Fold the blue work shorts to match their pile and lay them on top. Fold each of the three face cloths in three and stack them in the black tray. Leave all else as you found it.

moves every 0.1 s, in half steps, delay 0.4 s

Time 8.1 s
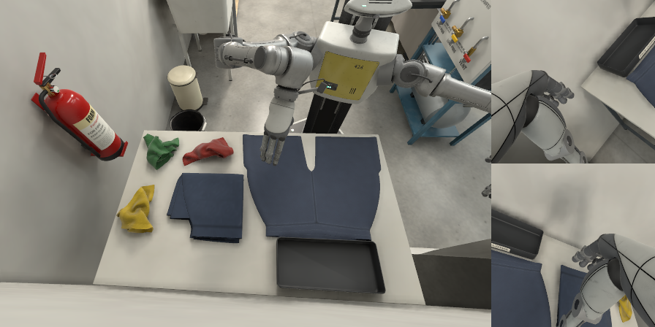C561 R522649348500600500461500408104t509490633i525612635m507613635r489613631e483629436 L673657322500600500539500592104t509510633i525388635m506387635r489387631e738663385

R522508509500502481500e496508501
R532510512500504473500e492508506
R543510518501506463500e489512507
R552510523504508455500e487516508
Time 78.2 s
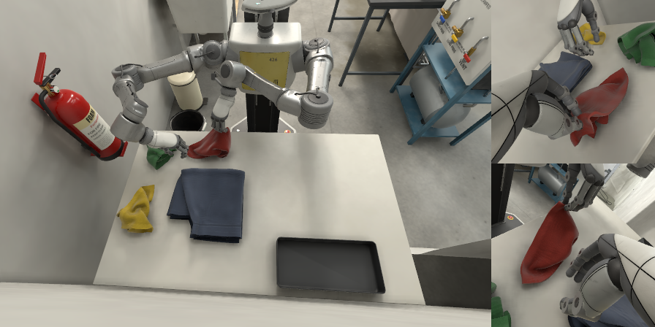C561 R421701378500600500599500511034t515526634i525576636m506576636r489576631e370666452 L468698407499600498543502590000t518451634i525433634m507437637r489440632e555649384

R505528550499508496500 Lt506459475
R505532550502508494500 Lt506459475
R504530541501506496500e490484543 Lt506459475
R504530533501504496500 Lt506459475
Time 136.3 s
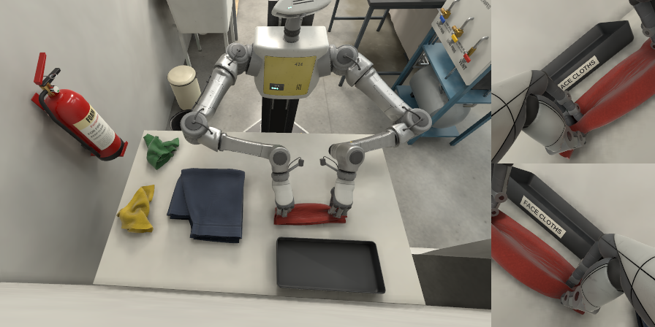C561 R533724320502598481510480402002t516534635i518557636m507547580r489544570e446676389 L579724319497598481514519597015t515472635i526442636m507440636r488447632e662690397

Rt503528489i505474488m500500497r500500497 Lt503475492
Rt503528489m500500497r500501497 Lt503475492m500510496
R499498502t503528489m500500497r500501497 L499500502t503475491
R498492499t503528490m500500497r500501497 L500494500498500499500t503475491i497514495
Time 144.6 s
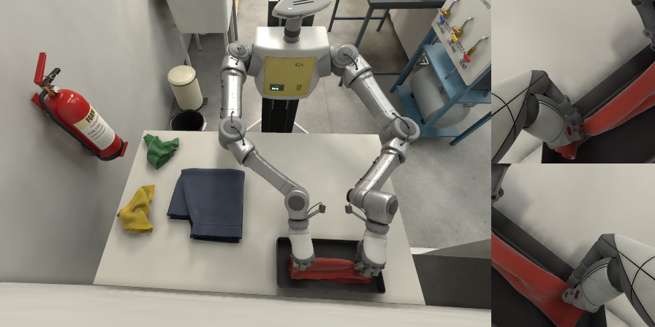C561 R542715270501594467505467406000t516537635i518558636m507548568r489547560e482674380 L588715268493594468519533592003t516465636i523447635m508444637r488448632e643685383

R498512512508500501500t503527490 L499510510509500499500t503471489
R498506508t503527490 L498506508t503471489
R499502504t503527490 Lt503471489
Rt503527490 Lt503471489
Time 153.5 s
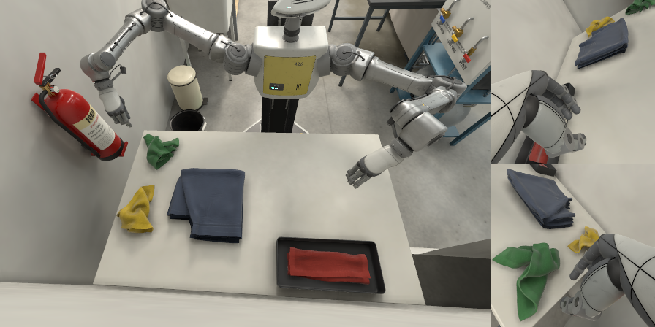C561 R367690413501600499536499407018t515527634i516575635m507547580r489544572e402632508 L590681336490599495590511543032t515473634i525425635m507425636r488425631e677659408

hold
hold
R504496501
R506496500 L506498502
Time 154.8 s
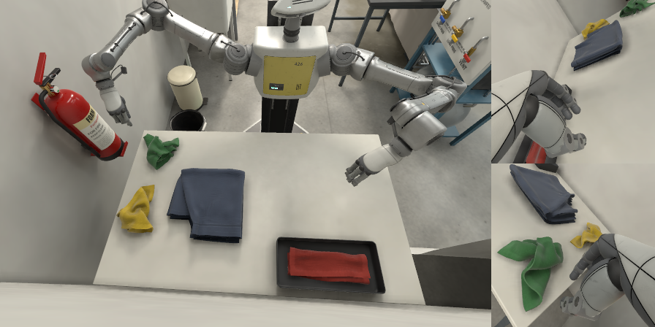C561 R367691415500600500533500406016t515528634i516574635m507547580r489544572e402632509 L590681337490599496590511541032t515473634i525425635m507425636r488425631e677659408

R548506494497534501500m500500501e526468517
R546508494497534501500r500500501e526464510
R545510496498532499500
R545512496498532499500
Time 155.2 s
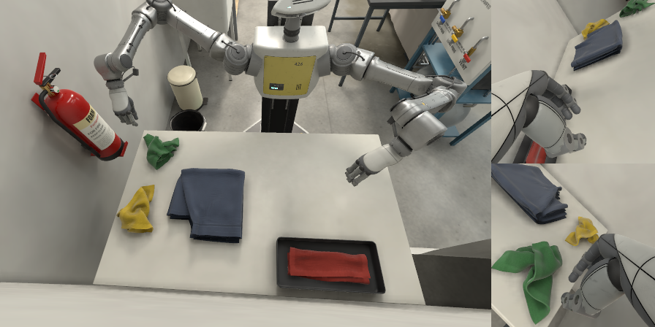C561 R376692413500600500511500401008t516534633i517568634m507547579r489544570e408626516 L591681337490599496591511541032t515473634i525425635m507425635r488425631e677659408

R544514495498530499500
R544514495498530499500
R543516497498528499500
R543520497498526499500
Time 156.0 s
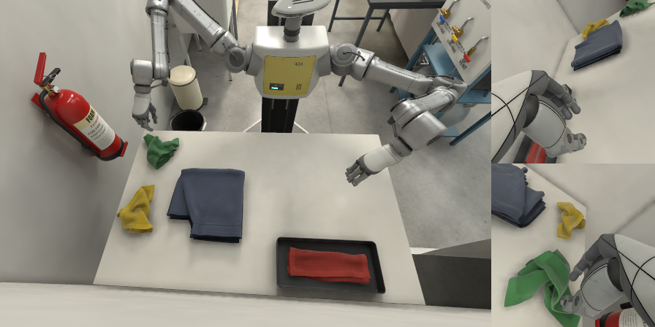C561 R393698411499600499471499404014t515529634i517572635m507547580r489544571e418609514 L591681337490599496590511541032t515473634i525425635m507425636r488425631e677659408

R533538496497522501500e508452429
R532540498500518500500e518436411
R528534498498514499500e512456422
R521526500499510497500e506476441
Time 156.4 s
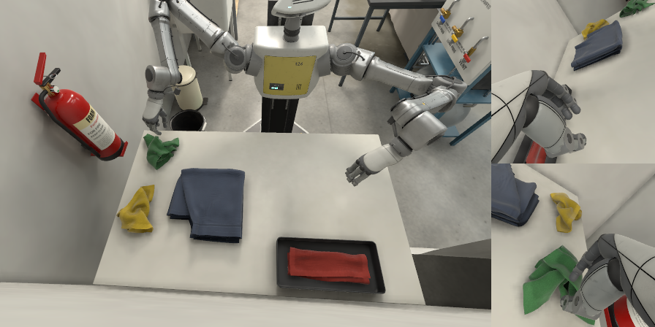C561 R401706409498600498452497412014t515529634i517572635m507547580r489544571e413614512 L591681337490599496590511541032t515473634i525425635m507425635r488425631e677659408

R510514501499506497500e502490467
Re500498487
hold
hold
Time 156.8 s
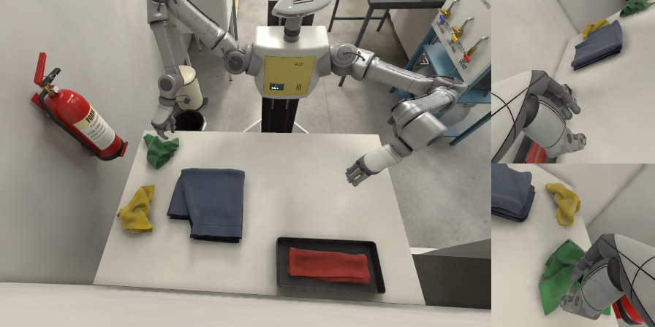C561 R407713409498600498443497418014t515529634i517572635m507547580r489544571e416604497 L591681337490599496590511541032t515473634i525425635m507425635r488425631e677659408

hold
hold
R499500504
hold
hold
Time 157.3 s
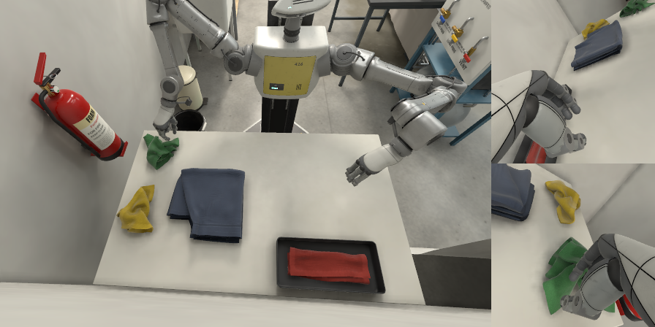C561 R407714409499600498442497419014t515529634i517572635m507547580r489544571e417604496 L591681337490599496590511541032t515473634i525425635m507425635r488425631e677659408

hold
R500506500
R500514500
R501522498
R499526497
R499528497
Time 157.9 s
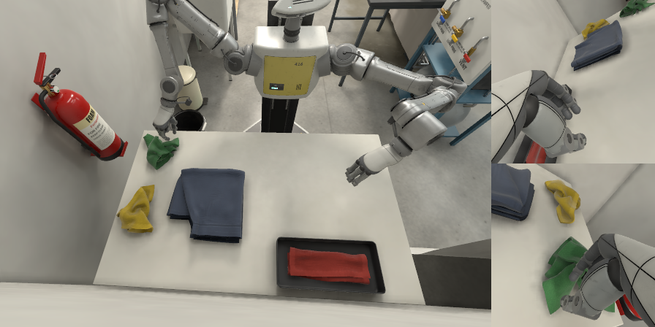C561 R407714409498600498442497419014t515529634i517572635m507547580r489544571e416604496 L591681337490599496590511541032t515473634i525425635m507425636r488425631e677659408

R500526500
R502522501
R501518503
R501514503
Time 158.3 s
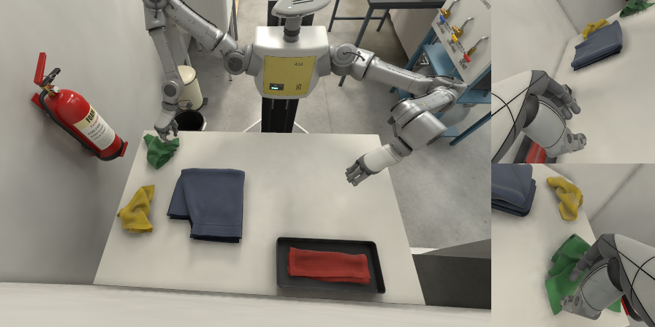C561 R406720408499600498442498419014t515529634i517572635m507547580r489544571e411609494 L591681337490599496590511541032t515473634i525425635m507425635r488425631e677659408

R501512503
R501510503
R501510503
Ri499501501
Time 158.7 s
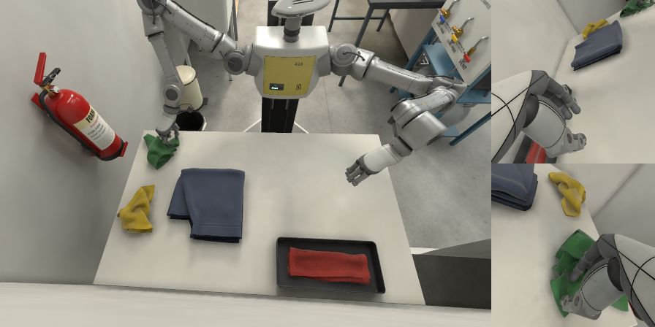C561 R406723408498600498442497418014t515529634i517572635m507547580r489544571e409612493 L591681337490599496590511541032t515473634i525425635m507425635r488425631e677659408

hold
hold
hold
R500510506492500506500t500501500i500499500
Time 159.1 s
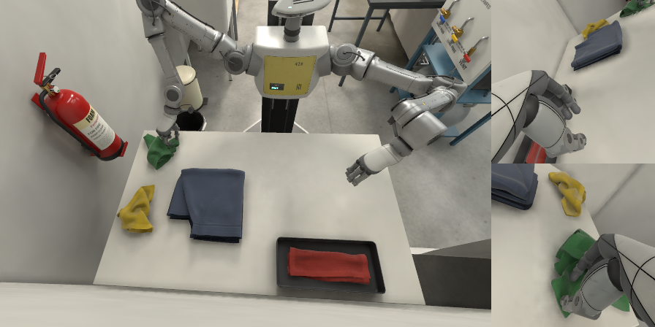C561 R407724408498600497442496419014t515529634i516572635m507547580r489544571e407614493 L591681337490599496590511541032t515473634i525425635m507425636r488425631e677659408

R502510507481500513500t501505500i501495500
R501508504484500510500
R497506501i501495500
R497506497t500503500i500494500
R496506494t500503500i500494500
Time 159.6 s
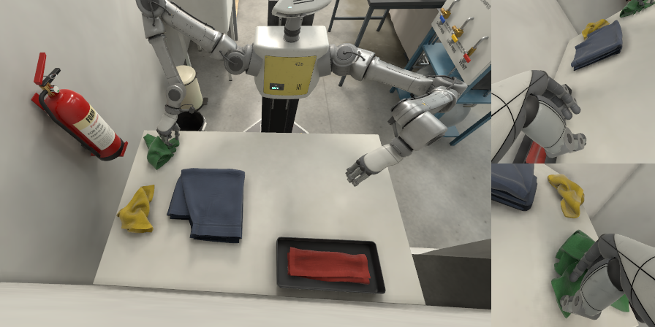C561 R407724408493599491443488419012t515530634i516571635m507547580r489544571e406616494 L591681337490599496590511541032t515473634i525425635m507425635r488425631e677660408

R495506496t501503500i501494500
R497506497t501504500i501494500
R497506497i501494500
R497508497t501504501i501494500
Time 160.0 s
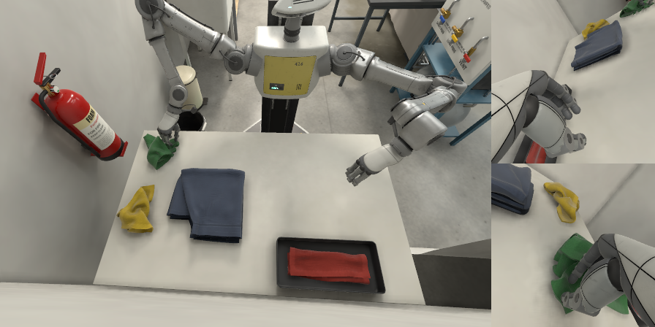C561 R406724407491599488443485419005t516535634i517565636m507547580r489544571e405617494 L591681337490599496590511541032t515473634i525425635m507425635r488425631e677659408

R497508497t501504500i501493499
R497508495t501505500i501493498
R497508497t501506499
Rt501506500i500499500
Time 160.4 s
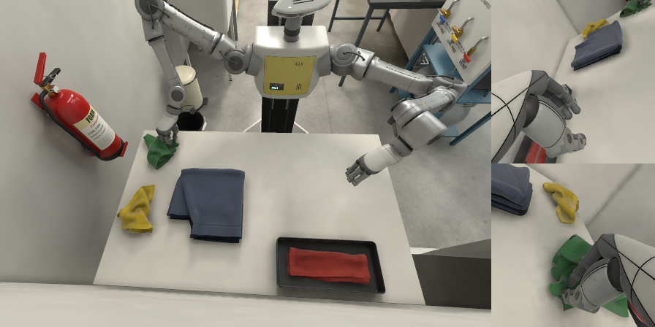C561 R405724406491599488443485419000t517539635i517559636m507547580r489544571e405618494 L591681337490599496590511541032t515473634i525425635m507425635r488425631e677659408

R501506503500500500500t501506500i500501501
Rt501507499
Rt501508498i501496499
Rt502517494i502486495m500500497r500500498
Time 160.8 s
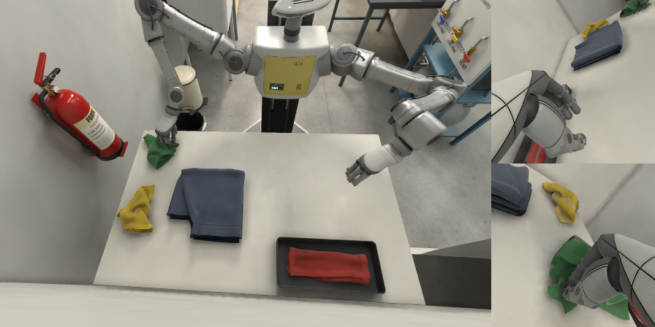C561 R404724405491599488443485419000t517542635i518554635m507547580r489544571e405618494 L591681337490599496590511541032t515473634i525425635m507425636r488425631e677659408

Rt503525490i504478490r500500497
Rt503527489i504476489m500500496r500500497
Rt503527489m500500497r500500497
R500500500501498498500t503527489i504476489m500500497r500500497
R500492500t503527489m500500497r500500497
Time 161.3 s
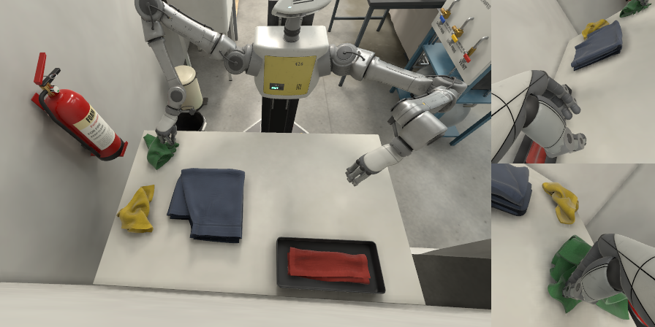C561 R404724405491599488443485419000t517544635i518555635m507547578r489544570e405618494 L591681337490599496590511541032t515473634i525425635m507425636r488425631e677659408

R502478501503494497500t503528488i504476488m500500497r500501497
R502464501505492497500t503529489i504476488m500500497r500501497
R504454501503490499500t503529489m500500497r500501497
R504450501503490499500t504528489m500500497r500501497
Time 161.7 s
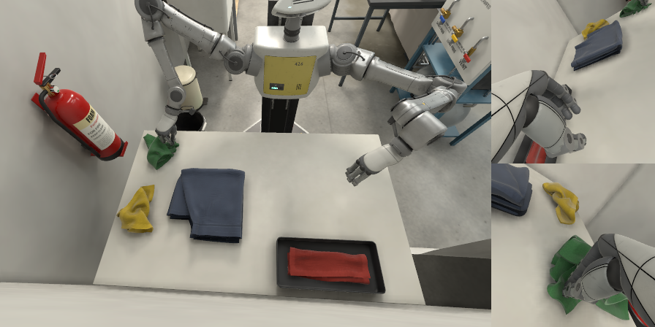C561 R404723405492599488443485419000t517544636i519554635m507547574r489544566e405617494 L591681337490599496590511541032t515473634i525425635m507425635r488425631e677659408

R501450503503490497500t504528489m500501497r500501498
R502450501505490497500t503527489r500501499
R502454501505490497500t503527489m500501499r500501499
R504456501503490497500t500501499i500499500m500500502r500500501
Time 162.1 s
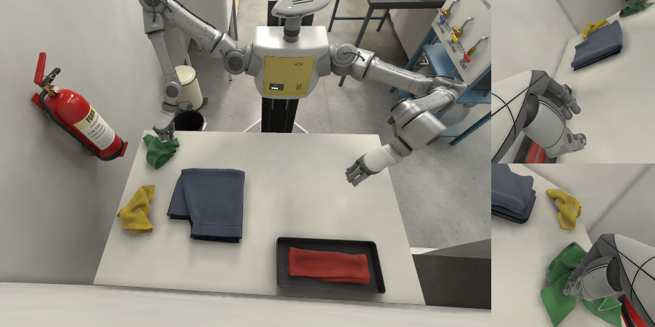C561 R405715405494599490448488415000t518545636i518555636m507547570r489545562e411610497 L591681337490599496590511541032t515473634i525425635m507425635r488425631e677659408

R501464503503492499500i499500500m500499506r500498505
R501472503501494498500i500499500m500499508r500498507
R501484503t501505498i501496499m500499507r500499507
R501492503500498500500i501496499
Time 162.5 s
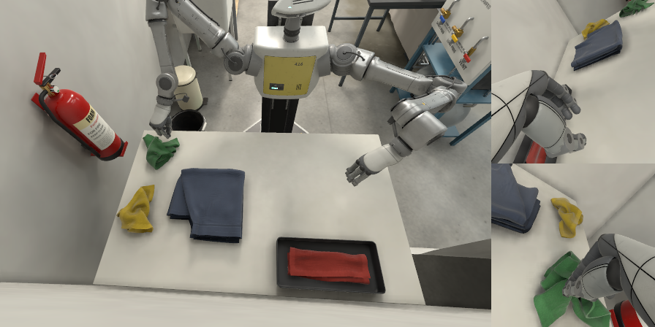C561 R405706405496600493454492411000t517545636i518556636m507548568r489546560e420602499 L591681337490599496590511541032t515473634i525425635m507425635r488425631e677659408

Rm500500502r500500502
hold
hold
R492496504500494500500
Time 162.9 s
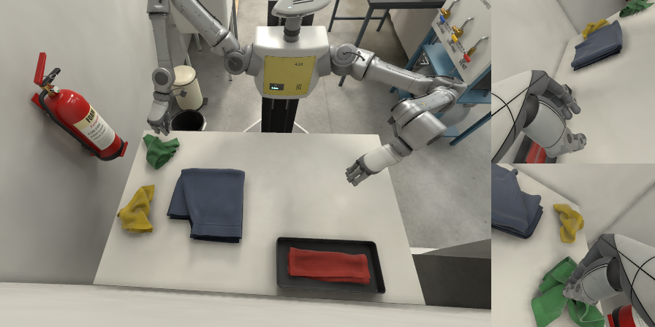C561 R406702405497600493457493410000t517544635i518556636m507547577r489544568e423599500 L591681337490599496590511541032t515473634i525425635m507425636r488425631e677659408

R483494507501488498500t500502499i500499500
R473492512503480499500t499494499i499508500m500500501r500500501
R465490516502474501500t498486499i498518501m500500502r500499502
R461490517502468501500t498486500i498517500m500500502
R458492518503466499500i499510499
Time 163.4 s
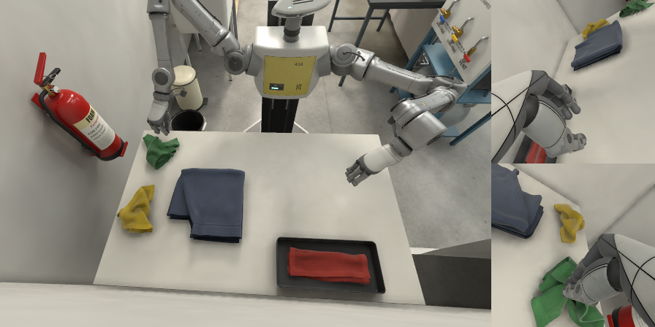C561 R405702405497600494460493409000t517543635i518556636m507547578r489544569e423599500 L591681337490599496590511541032t515473634i525425635m507425635r488425631e677659408

R458494520503466499500
R458496520503466499500
R460496519502466501500e475526505
R460498519502468501500
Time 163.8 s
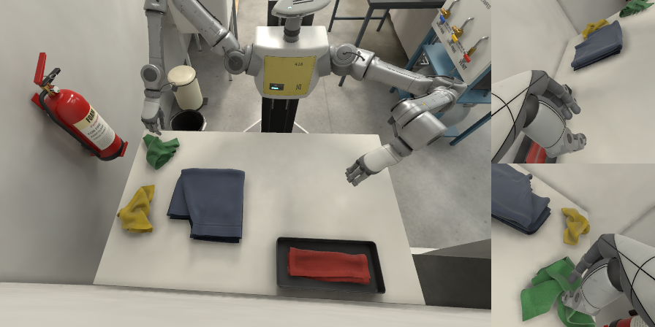C561 R398701408498600495478495403013t515530634i516572636m507547580r489543571e421602504 L591681337490599496590511541032t515473634i525425635m507425635r488425631e677659408

R460502519502468501500
R462506519501468498500
R463512518500466500500
R463518518502466501500
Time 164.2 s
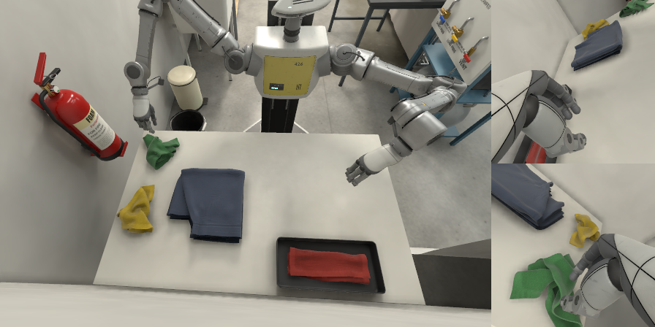C561 R389700411500600496502496400016t515528635i517573635m507547580r489543571e417607506 L591681337490599496590511541032t515473634i525425635m507425635r488425631e677659408

R463522518502466501500
R465528518502466501500
R467530517500468500500
R470530516500472500500
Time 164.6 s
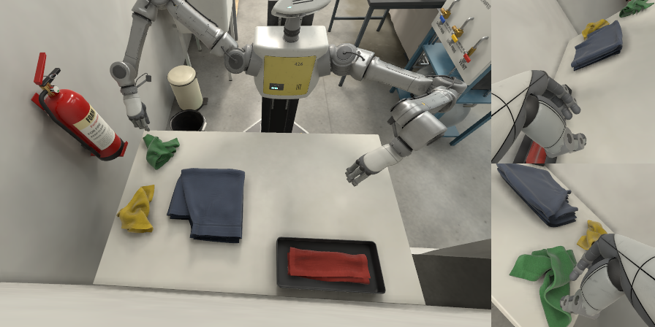C561 R381702415501600496526496403016t515528635i517573635m507547580r489543571e411613504 L591681337490599496590511541032t515473634i525425635m507425635r488425631e677659408

R477524514500476500500
R484518510502482501500
R492508506501490503500
hold
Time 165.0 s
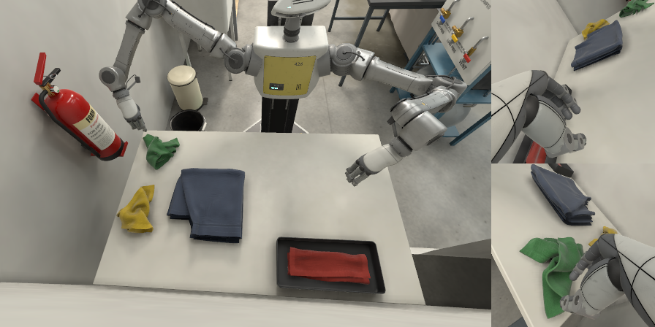C561 R374708418502600497547497412016t515528635i517573635m507547580r489543571e405620499 L591681337490599496590511541032t515473634i525425635m507425635r488425631e677659408

hold
R503498503
R501500503
R501508503
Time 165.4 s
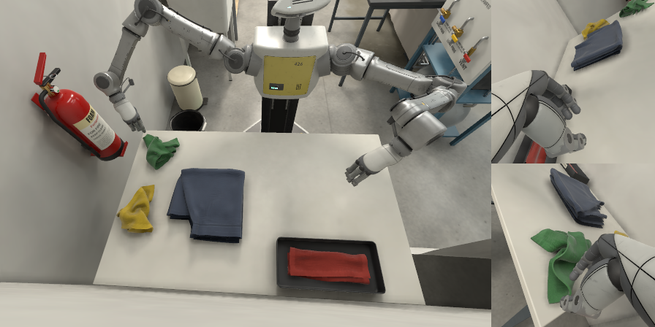C561 R371711419501600498557497418016t515528635i517573635m507547580r489543571e403622497 L590681337490599496590511541032t515473634i525425635m507425636r488425631e677659408

R502518501
R504530501
R506536500
R506536502
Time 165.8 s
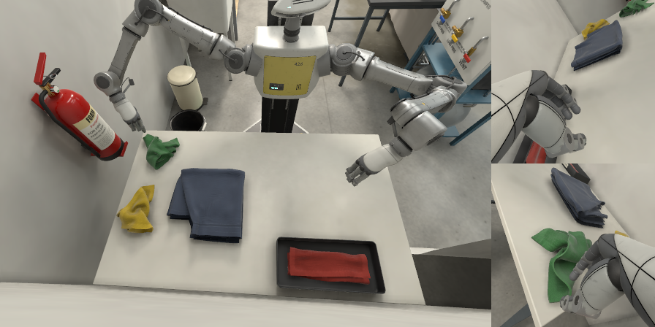C561 R371712420501600498557498418016t515528635i517573635m507547580r489543571e403623497 L591681337490599496590511541032t515473634i525425635m507425635r488425631e677659408

R508530501
R511520497
R513512492i500499500
R512506487
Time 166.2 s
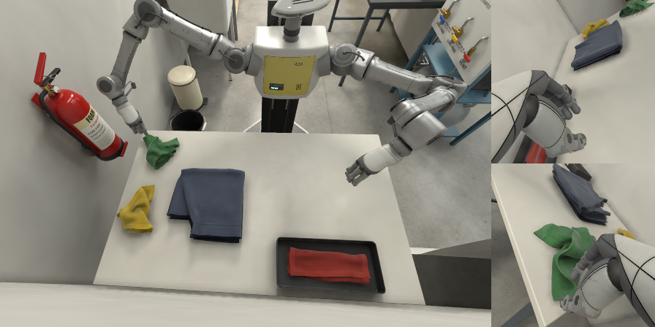C561 R371718419501600498557498418016t515528635i517573635m507547580r489543571e401625495 L591681337490599496590511541032t515473634i525425635m507425635r488425631e677659408

R513504485
R510504488
R506506494
R505508497
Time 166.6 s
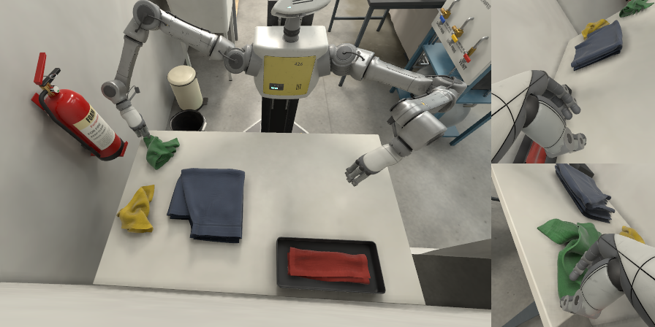C561 R373723418501600498557498418016t515528635i517573635m507547580r489543571e400627494 L591681337490599496590511541032t515473634i525425635m507425636r488425631e677659408

R504508499
hold
hold
Ri499502501
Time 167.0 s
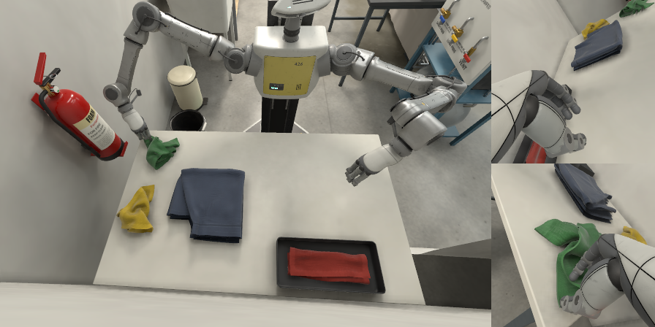C561 R374724416501600498557498418015t515528635i517572635m507547580r489543571e399628493 L591681337490599496590511541032t515473634i525425635m507425636r488425631e677659408

hold
R501500503t500501499
R501496503i499503500
R499492502
R498492508
R493494515
R490496518
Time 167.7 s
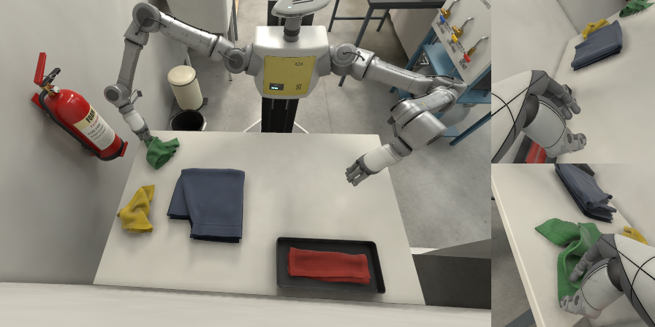C561 R375725416501600498557497418014t515529634i516571635m507547580r489543571e399628493 L591681337490599496590511541032t515473634i525425635m507425635r488425631e677659408

R491496516
R494498513i500499500
R498500508500500500500
R505500497
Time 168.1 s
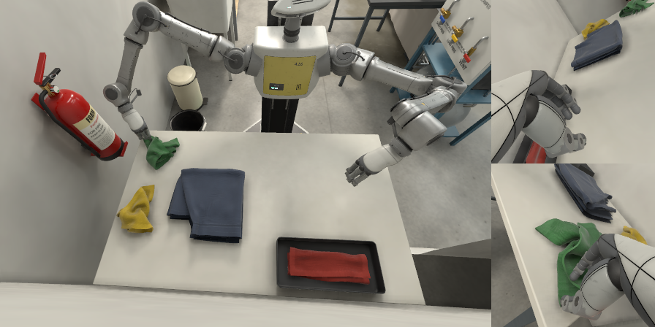C561 R373724417501600498557498418015t515529634i516574635m507547580r489543571e400627494 L591681337490599496590511541032t515473634i525425635m507425635r488425631e677659408

R510500488
R514498483
R514500483
R512502489
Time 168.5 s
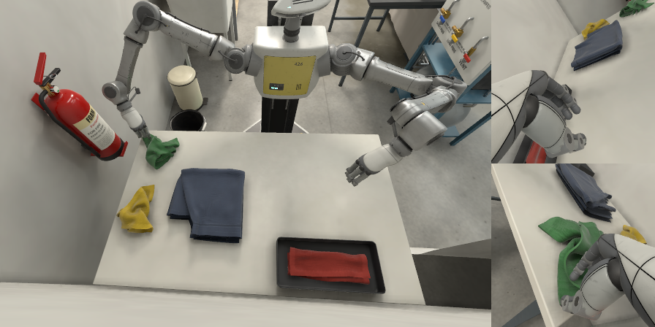C561 R372724419501600498557497418015t515529634i516573635m507547580r489543571e400627494 L591681337490599496590511541032t515473634i525425635m507425636r488425631e677659408

R508506496i501500500
hold
R501502503
hold
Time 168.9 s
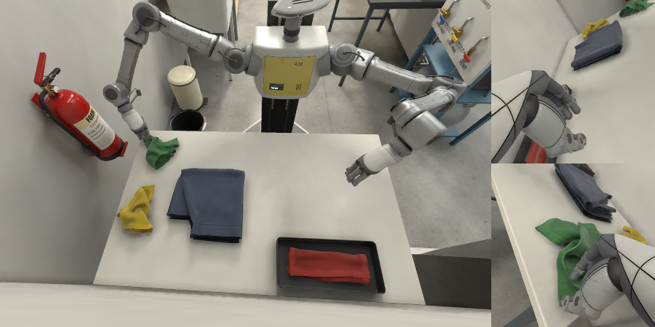C561 R374724416501600498557498418014t515529634i516573635m507547580r489543571e399628493 L591681337490599496590511541032t515473634i525425635m507425635r488425631e677659408

Rt500506499i500494499m500500499r500501499
Rt501512497i501488497m500500496r500500497
R502502501t501519495i502481494r500500497
R503502499t501517495i503483494m500500497r500500497
R505502497t500512496i502489496m500500497r500500497
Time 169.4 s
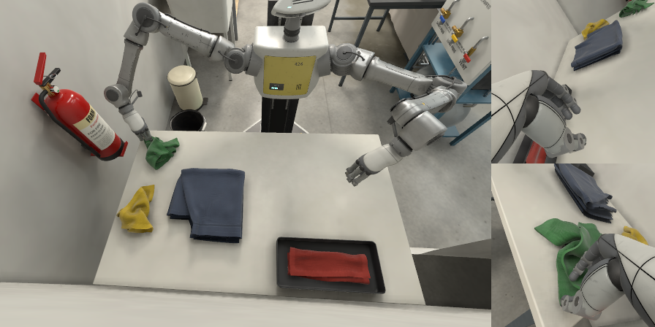C561 R375725415501600498557497418014t515529634i517572635m507547580r489543571e399628493 L591681337490599496590511541032t515473634i525425635m507425636r488425631e677659408

R505500497t500512496i502489496m500500497r500500497
R505500497t500512496i501488496m500500497r500501497
R506500496t501513496i502487496m500500497r500501497
R506500496t501514495i503486495m500500497r500501497
